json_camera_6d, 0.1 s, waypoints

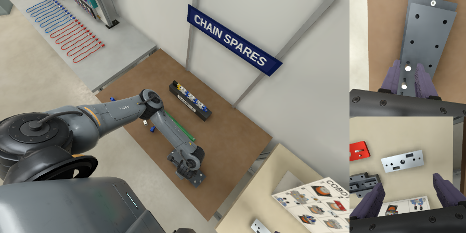R 464 535 580, 0 36 93, -68 -68 27, 94. L 51 304 809, 0 36 93, 72 -65 25, 30. Base. Head 47 69. Camera 921, 0 -36 -93
{"right": {"position": [0.464, 0.535, 0.580], "rotation": [-0.730, 0.637, -0.248, -0.683, -0.680, 0.265], "gripper": 0.094}, "left": {"position": [0.051, 0.304, 0.809], "rotation": [-0.697, -0.667, 0.263, 0.717, -0.650, 0.253], "gripper": 0.030}, "base": [0.000, 0.000, 0.000], "head": [0.818, 1.199]}

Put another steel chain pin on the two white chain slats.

{"right": {"position": [0.464, 0.535, 0.580], "rotation": [-0.730, 0.637, -0.248, -0.683, -0.680, 0.265], "gripper": 0.094}, "left": {"position": [0.051, 0.305, 0.812], "rotation": [-0.703, -0.665, 0.254, 0.711, -0.653, 0.259], "gripper": 0.030}, "base": [0.000, 0.000, -0.001], "head": [0.813, 1.199]}
